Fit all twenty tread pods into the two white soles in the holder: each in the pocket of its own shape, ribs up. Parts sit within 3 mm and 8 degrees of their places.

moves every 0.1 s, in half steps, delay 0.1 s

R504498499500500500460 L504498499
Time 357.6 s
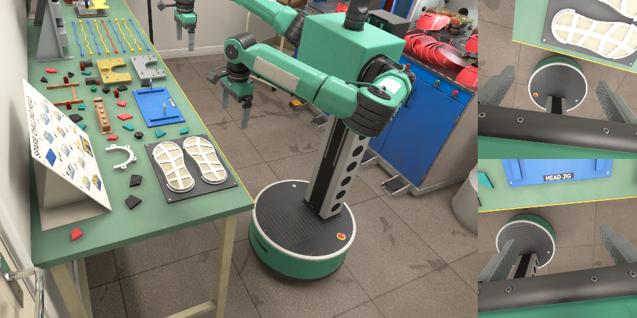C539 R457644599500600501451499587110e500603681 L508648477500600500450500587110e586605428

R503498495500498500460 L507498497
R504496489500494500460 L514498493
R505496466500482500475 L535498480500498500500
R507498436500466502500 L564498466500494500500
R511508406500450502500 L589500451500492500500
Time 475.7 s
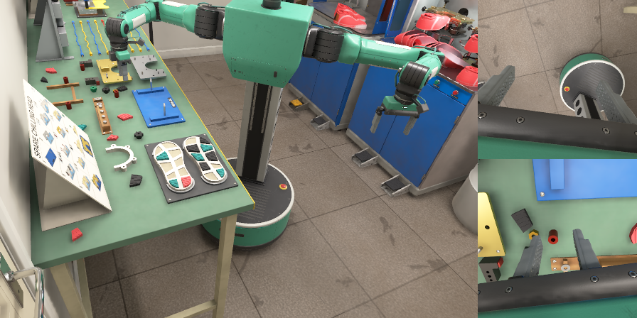C539 R388691607501600500557499418042e414641696 L647667502500600500400500497110e698630577

R471556553500484502500
R484530527500492502500
hold
R500502502
R500500500500500500500
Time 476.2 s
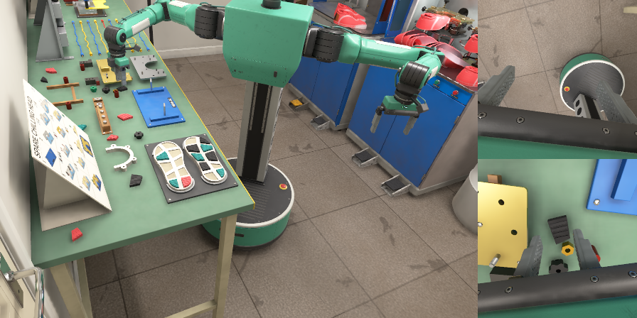C539 R381703619500600500567500426042e422641702 L647667502500600500400500497110e698630577

hold
R500500502
R500512500
R501526496500498500500
R501532496
R500528500e497508495
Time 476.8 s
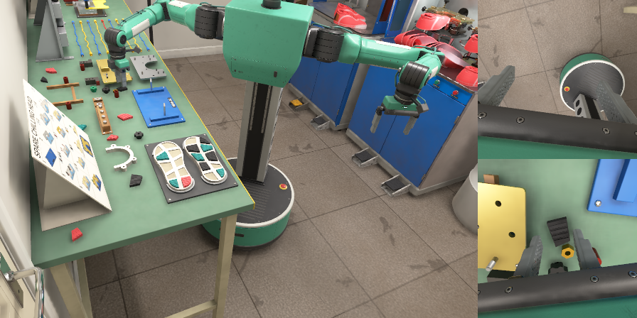C539 R382706619500600500567500426042e422641702 L647667502500600500400500497110e698630577

R502518502e500508498
R502508502e500504498
Re502502500
R500500500
R500500500
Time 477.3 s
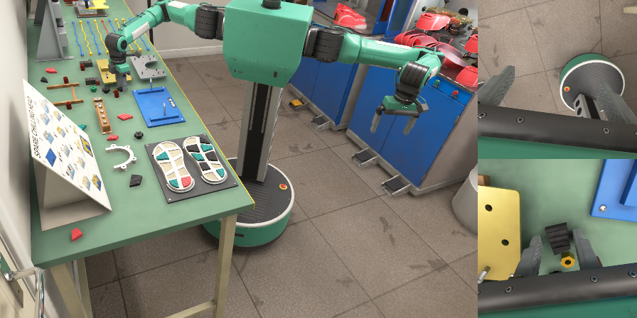C539 R382711619500600500568500426042e421642702 L647667502500600500400500497110e698630577

R500500500500500500473
hold
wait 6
R502500500
hold
hold
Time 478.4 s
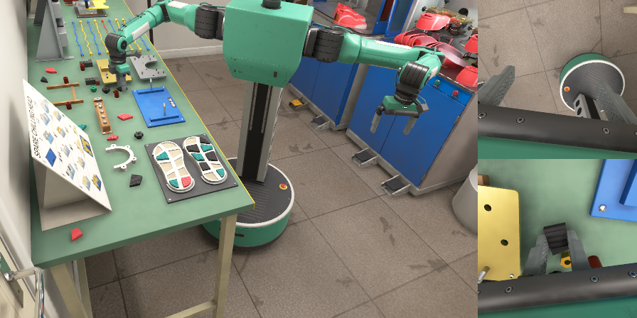C539 R382711619500600500567500426026e421643701 L647667502500600500400500497110e698630577

hold
R500492500
R500480500
R502454500e502492502
R502428500e503490505
R500408500e502494502
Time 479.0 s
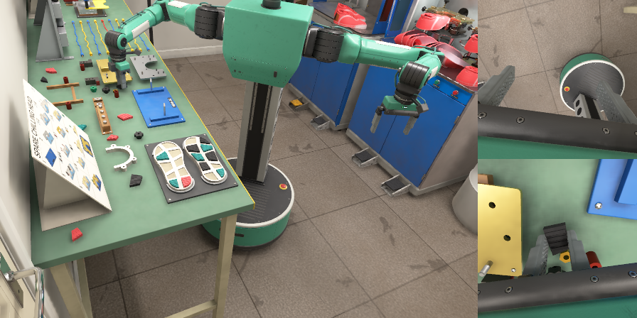C539 R382706619500600500568500426026e422641702 L647667502500600500400500497110e698630577

R500402500e496488499
R503414496500502498500e492486498
R508434489500506498500e485474493
R521460465500514500500e473462484
R538484440500522500500
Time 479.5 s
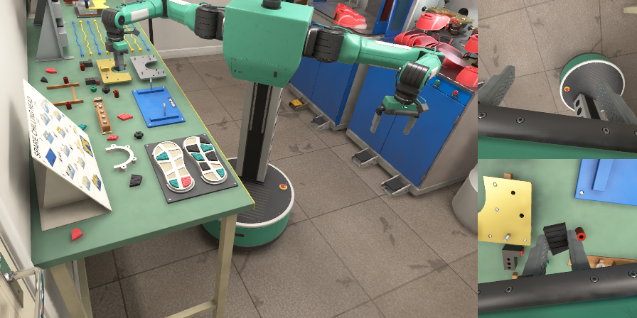C539 R383684618500600500566500425026e420638702 L647667502500600500400500497110e698630577

R554496415500532500500
R563500400500538498500e424494430
R566500393500542498500e416494412
R566498393500544500500e416488402
R568498393500544500500e418486390
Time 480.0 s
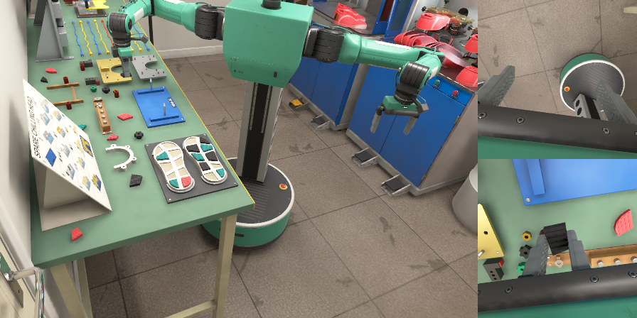C539 R396682595500600501541501409026e403633687 L647667502500600500400500497110e698630577

R570498394498542500500
R568498393498542500500
R570500396500544500500
R570498396500544500500
R568498395498542500500
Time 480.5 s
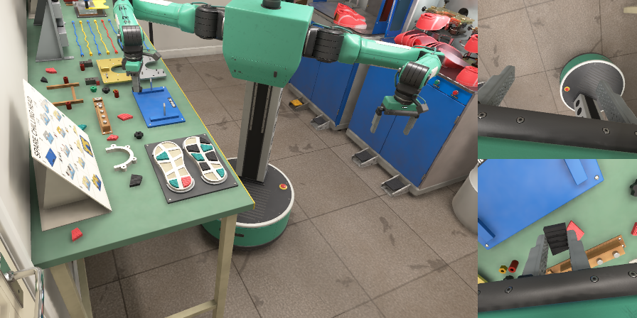C539 R414682566499600501502501400026e383627653 L647667502500600500400500497110e698630577

R568498393498542500500
R568498395498544500500e493480350
R570498396498544500500
R568496393498544500500
R568498393500542500500
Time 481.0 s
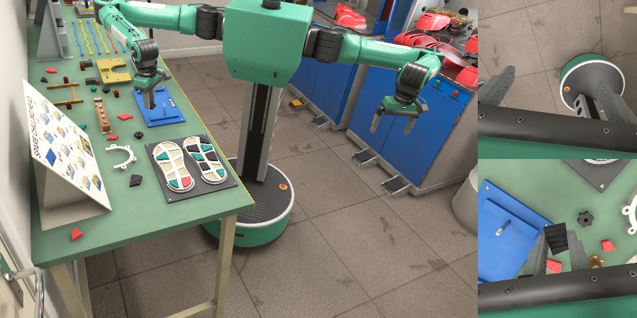C539 R432682537499600501463500407026e378622612 L647667502500600500400500497110e698631577

R568498395500542500500
R568498395498542500500e546486375
R568498395498544500500
R566502395498544500500
R566512397498542500500
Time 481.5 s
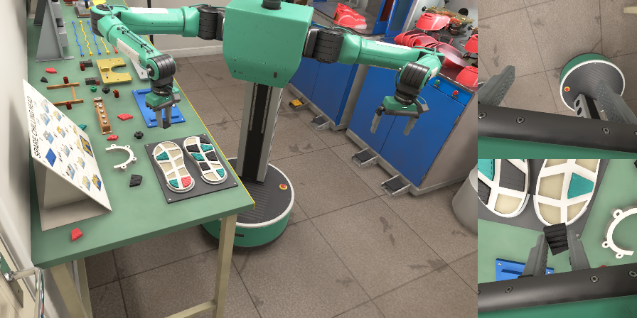C539 R451682508500600501430501429026e389619576 L647667502500600500400500497110e698631577

R563536398498542500500
R560562402498540502500
R547576420498532502500e566536426
R532576443498524500500e551534449
R514554470496514499500
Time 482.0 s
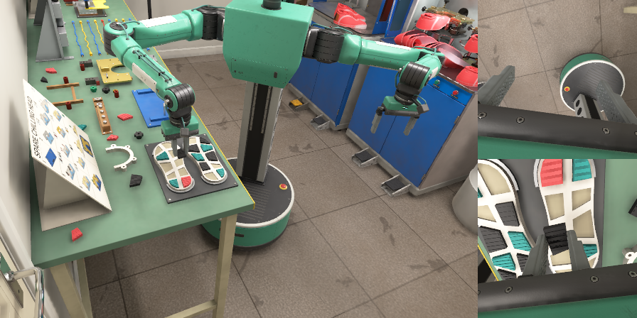C539 R468694481499600502409500458026e407625550 L647667502500600500400500497110e698631577

R502530490
R496510501
hold
hold
hold
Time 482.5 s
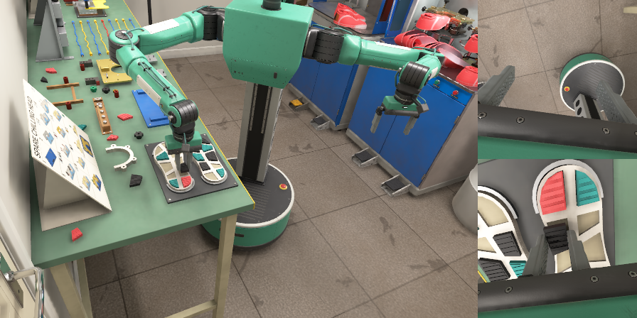C539 R470702477500600500407500464026e411629546 L647667502500600500400500497110e698631577

R498498502
hold
R495496503
hold
hold
hold
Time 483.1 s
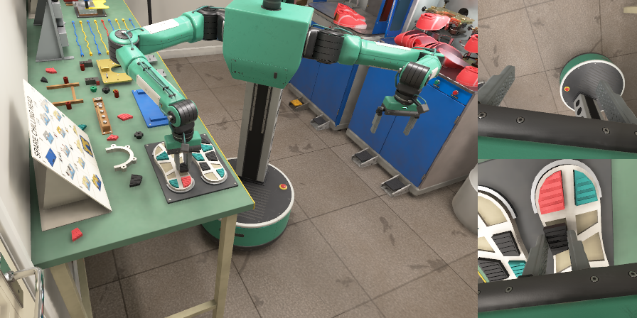C539 R469702477500600500407500464026e410629547 L647667502500600500400500497110e698631577

R498506502
R496512499500498500500
R498514502
R498512502
R497512504
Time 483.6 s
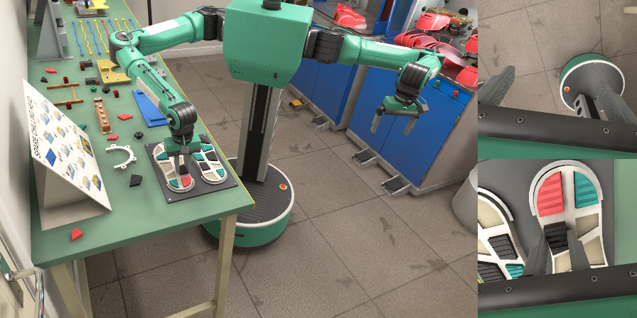C539 R469705477500600500407500463026e411630546 L647667502500600500400500497110e698631577

R500510502
R500506502
hold
hold
R497500504500500500510
R497500504500500500508
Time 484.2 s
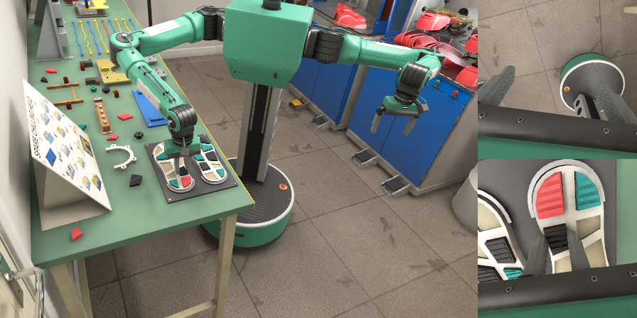C539 R469706477499600500407500463026e411631546 L647667502500600500400500497110e698631577

hold
R500498502
R500494502
R500488502
R497466505
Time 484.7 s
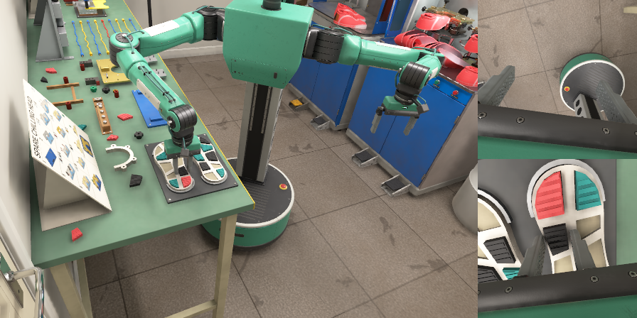C539 R469706477499600500407500463034e411631546 L647667502500600500400500497110e698631577

R494438511
R482418529500498500500e475458524
R463410554e456450544
R444422576500496500523
R429448592
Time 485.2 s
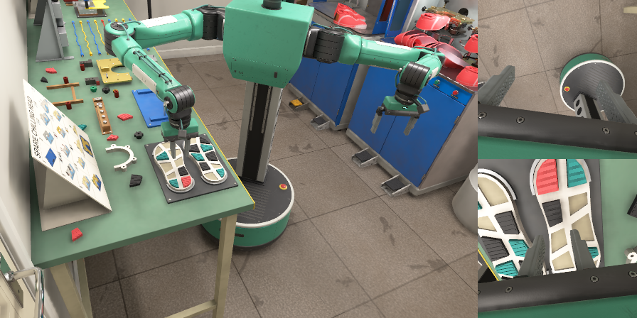C539 R465690482499600500407499462034e405623552 L647667502500600500400500497110e698631577

R417472598502496498500
R411490596502494498500e434500603
R406498591e441498609
R403502587500496500500
R398502582500494500500
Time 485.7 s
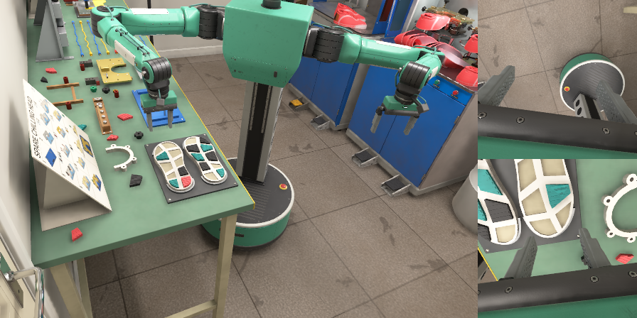C539 R444683507500600500409500458057e387620580 L647667502500600500400500497110e698630577

R393498574502494500500
R389500565502494500500
R385500556
R382500550500496500500e490506592
R379500543500494500500e495504576
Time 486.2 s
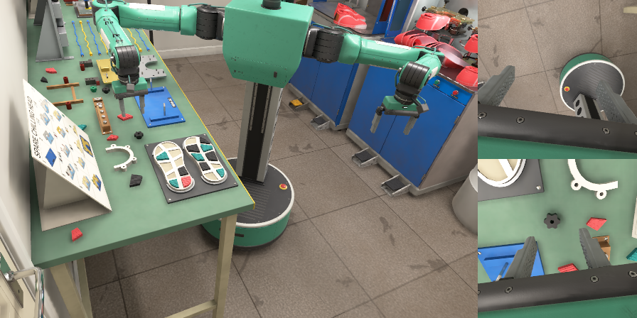C539 R415683525500600500411500454057e378623610 L647667502500600500400500497110e698631577

R377498534500494500500e500502561
R374498526500494502500
R374498518500496502500
R376500510502496502500
R375502501502496502500
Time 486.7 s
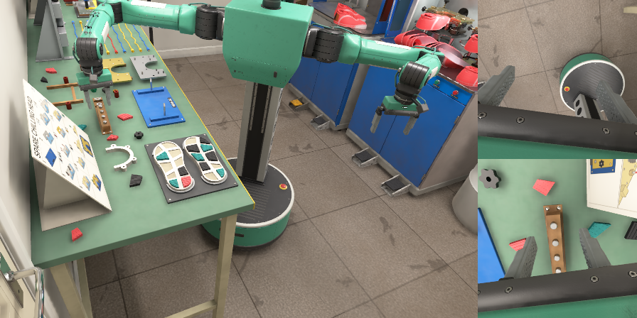C539 R382683534500600500414500449057e378624626 L647667502500600500400500497110e698631577

R375508493500496502500
R378526490500496502500
R383554485500496502500e502504447
R402572482500496502500e500508441
R432580484e503514445
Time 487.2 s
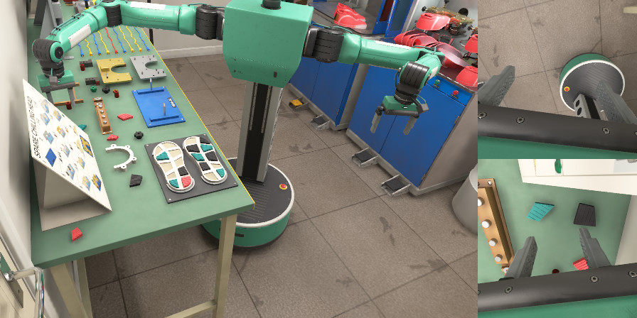C539 R349689532501600501416501446057e378625620 L647667502500600500400500497110e698630577

R463568491e504516462
R485542495
R498518498498500502500
hold
hold
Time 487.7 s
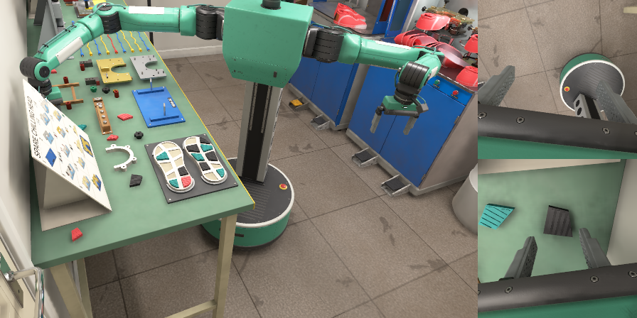C539 R339704530500600501416501445057e378628612 L647667502500600500400500497110e698630577

R502498500
hold
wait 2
R504498501
hold
hold
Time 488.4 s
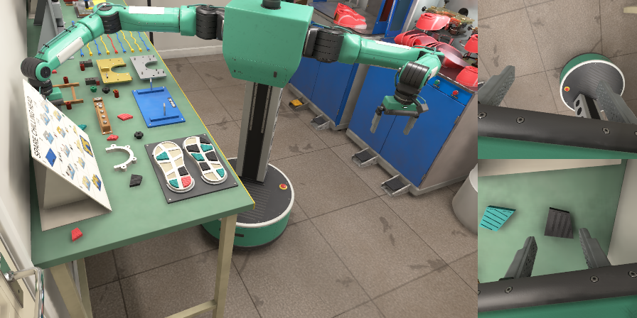C539 R339704530500600501416500445057e378628612 L647667502500600500400500497110e698630577

R502498502
hold
R502500502
R502512500500498500500
R502524500
R500528500500498500500
R500526500
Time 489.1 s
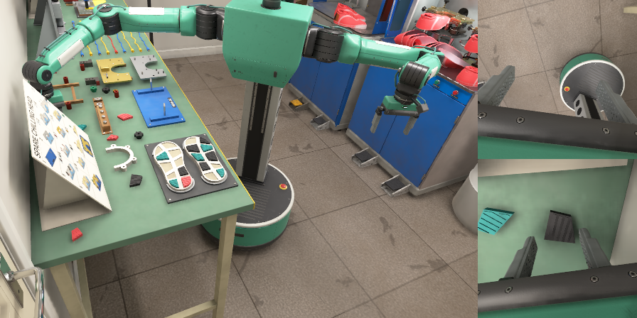C539 R340708530500600501417501444057e378629611 L647667502500600500400500497110e698630577

R502516502
R502508502
hold
hold
R500498502500500502473
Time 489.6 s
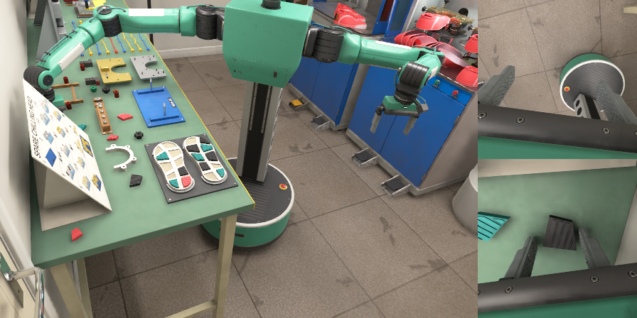C539 R340712530500600501417501444057e378630610 L647667502500600500400500497110e698630577

hold
R502498502500500500500
hold
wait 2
R500488502
R502476502
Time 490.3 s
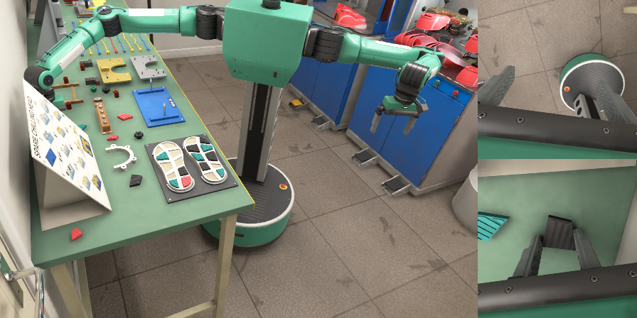C539 R340712530500600501417500444043e378630610 L647667502500600500400500497110e698630577

R511448506500496500500
R524420511500492500500
R552400525500482500500
R582398537500470498500
R608414542500458498500
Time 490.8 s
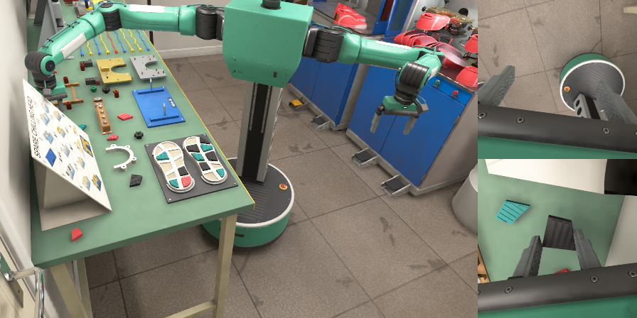C539 R345696532499600501421500438043e378627618 L647667502500600500400500497110e698630577

R622436541500452498500
R630466534500450498500
R631488526502448498500
R633498517502444498500
R635500507500444498500
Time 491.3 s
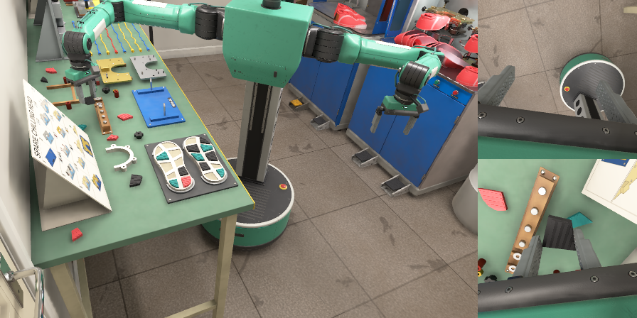C539 R377682541499600500454499411043e379625634 L647667502500600500400500497110e698630577

R636500493501444496500e496490467 Le502500498
R635500480500442498500
R631498467500442498500
R627502458500442498500
R623500445500442498500e508488381
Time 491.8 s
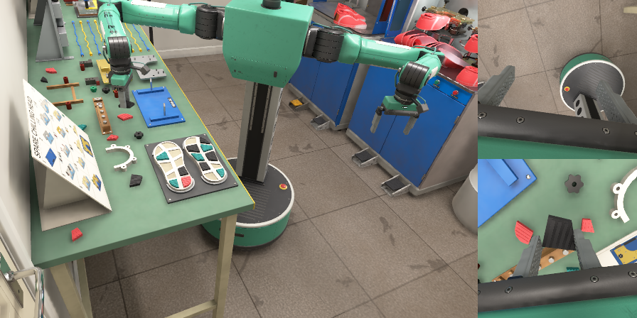C539 R411682538499600500505500400043e378624624 L647667502500600500400500497110e698630577

R617500436500446498500e515480373
R611502426500448498500
R604508419498448500500
R597532415498450500500
R586558415498456500500
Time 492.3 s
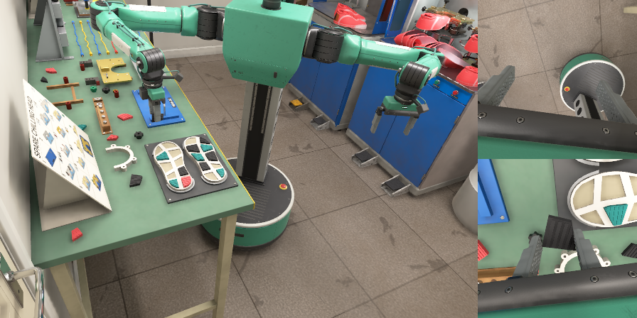C539 R442683519499600501553501415043e383621590 L647667502500600500400500497110e698631577

R568578428498466500500e551530398
R545580448498476500500e539530428
R522560472498486500500
R506534491
hold
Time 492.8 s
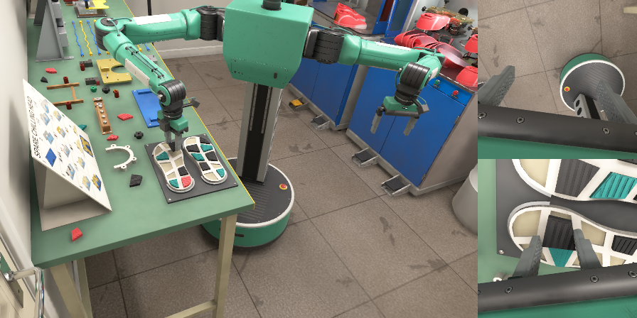C539 R458700502499600501575501434043e394627566 L647667502500600500400500497110e698631577

hold
R498500502
R498500502
hold
hold
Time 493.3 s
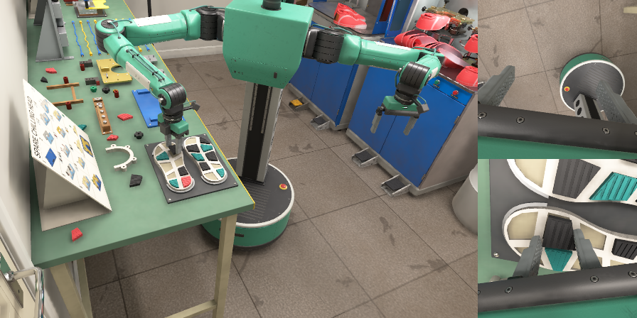C539 R458702502499600500575501434043e394628566 L647667502500600500400500497110e698631577

R497498504
R495498503
R495498503
hold
hold
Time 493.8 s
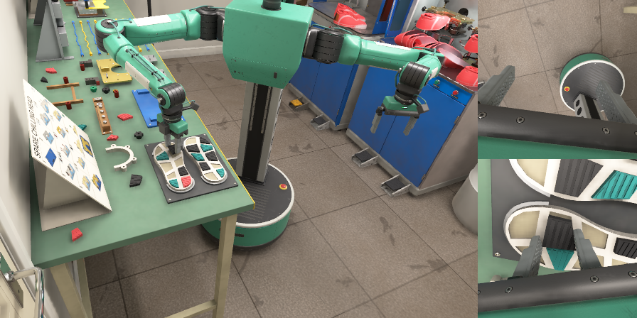C539 R457702502499600500575501434043e394628567 L647667502500600500400500497110e698631577

R500506502
R500512502
R498514502498502500500
R498512502
R500512502
R500510502
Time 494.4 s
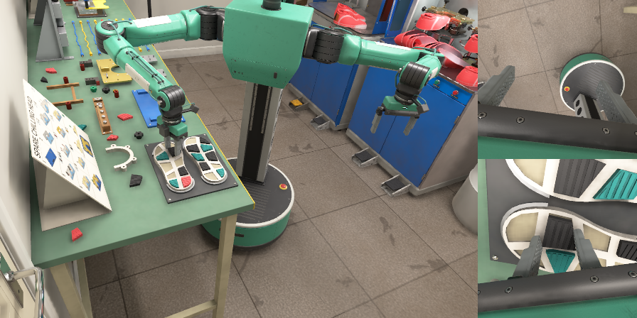C539 R457705502499600500574500433043e394630567 L647667502500600500400500497110e698631577

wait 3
R500500502
hold
R502502502
hold
R500502502
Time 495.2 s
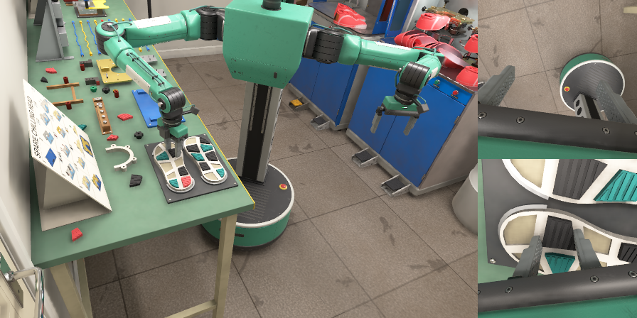C539 R457706502500600500574500433043e394630566 L647667502500600500400500497110e698631577

hold
hold
R500498502
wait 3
R500498502500500500510
R498500502500500500508
hold
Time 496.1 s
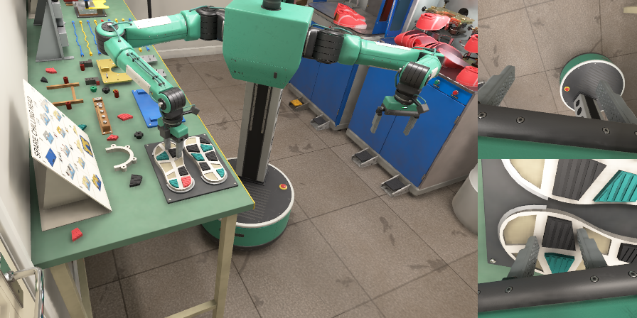C539 R458706502499600500574500433053e394630566 L647667502500600500400500497110e698631577

hold
R500496502
R500490502
R499474504
R495448505500498500500
R484424507500496500500
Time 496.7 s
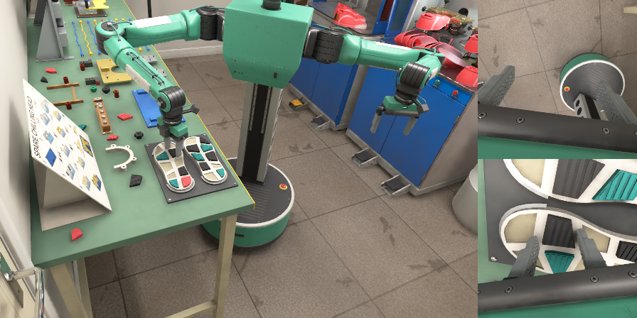C539 R457704502499600500574500433051e394630566 L647667502500600500400500497110e698631577

R460412514500490500500
R432418525500484500492e468460559
R403442534500478500500
R386466538502474500500
R378486539502472498500
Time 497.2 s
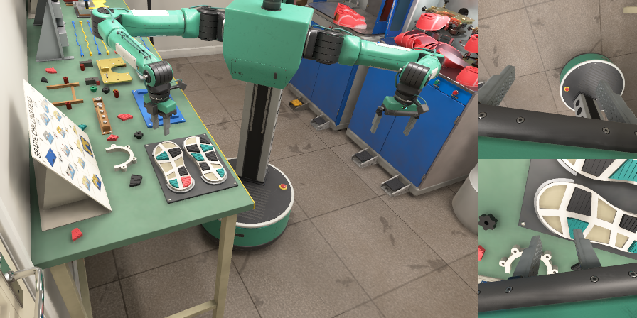C539 R444685506499600499582500442043e387621579 L647667502500600500400500497110e698632577

R378496539500472498500e470504590
R378500541500472500500e477500583
R384500540500474502500
R391500537500476502500
R408500531500478500500
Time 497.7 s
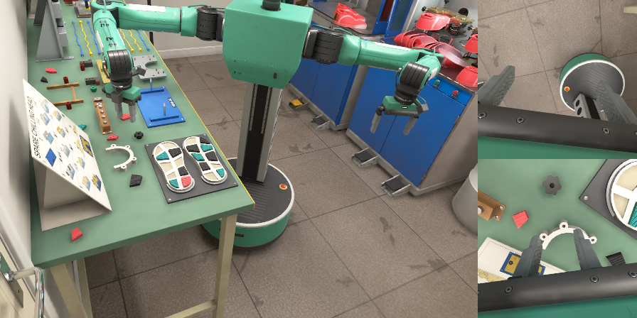C539 R412683517500600500594500465043e379622603 L647667502500600500400500497110e698632577

R436508522500484500500
R465524513500492500500
R485548505
R495570503
R500580502500500502500e501512486
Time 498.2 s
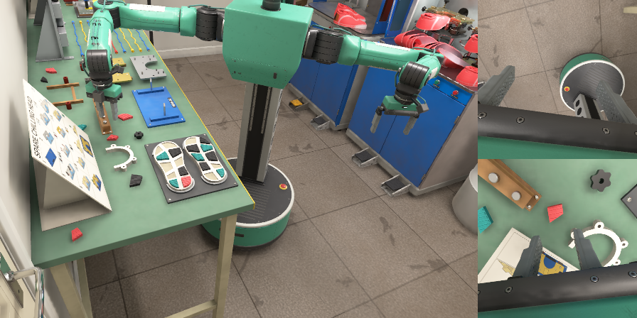C539 R397689521501600500597499476043e378625612 L647667502500600500400500497110e698632577

R502570502
R502544502
R500522502500500500500
hold
hold
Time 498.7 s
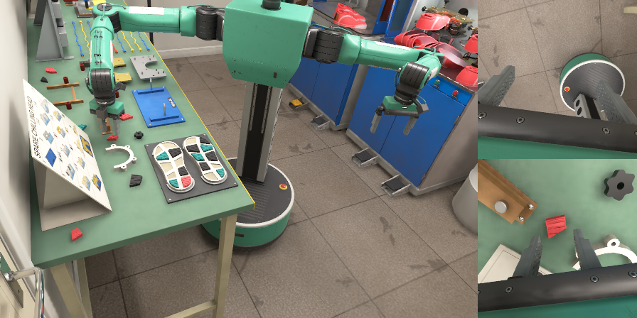C539 R397704522500600501597500476043e378628610 L647667502500600500400500497110e698631577

hold
hold
hold
R502496502
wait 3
R500512502500506500496
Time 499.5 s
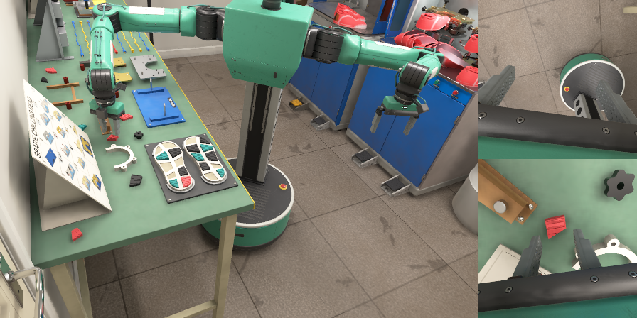C539 R397704521500600501597500476043e378628610 L647667502500600500400500497110e698631577

R498526500500512500500
R498530502
R500526502
R502518502
R502510502
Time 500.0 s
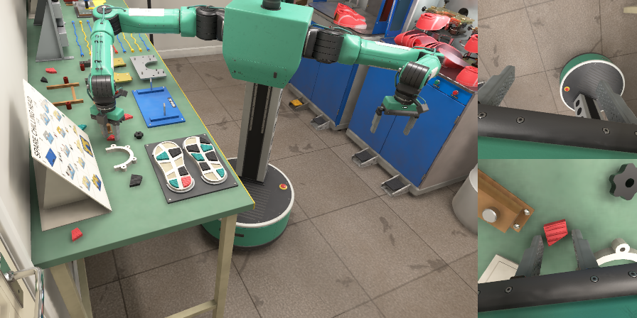C539 R397710521500600501596500471039e378630609 L647667502500600500400500497110e698631577

hold
hold
R500498502500500500477
hold
hold
